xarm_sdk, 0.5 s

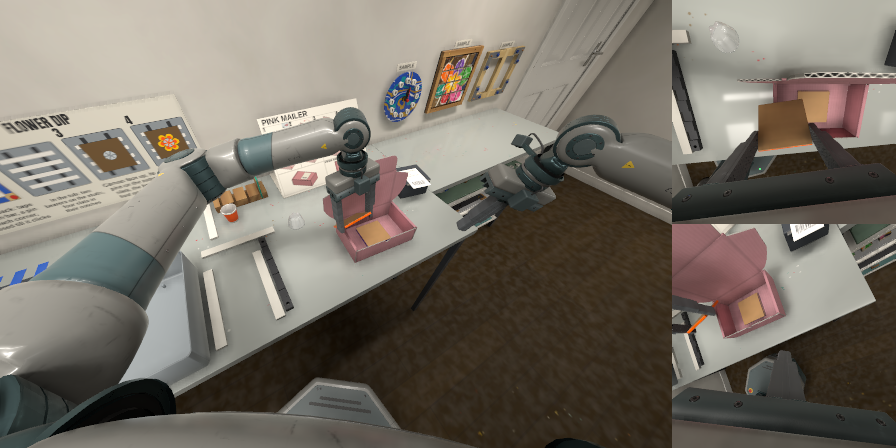R 546 -274 988, 9 34 -94, 3 -94 -34, 0. L 573 1 945, -2 -10 -100, 64 -76 6, 89. Base. Camera 134 7 1414, 66 7 -75, 11 -99 0
right.set_servo_cartesian([546.2, -273.6, 987.5, -160.3, -5.3, 0.2])
right.set_gripper_position(0)
left.set_servo_cartesian([573.3, 1.4, 944.6, 176.6, 4.4, 39.8])
left.set_gripper_position(591)
base.move(0.0, 0.0, 0.0)

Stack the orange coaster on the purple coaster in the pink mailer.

right.set_servo_cartesian([546.2, -273.8, 987.5, -160.2, -5.3, 0.2])
left.set_servo_cartesian([634.7, -71.4, 925.4, 179.8, 0.1, 31.0])
left.set_gripper_position(539)
base.move(0.1, -0.1, 0.0)
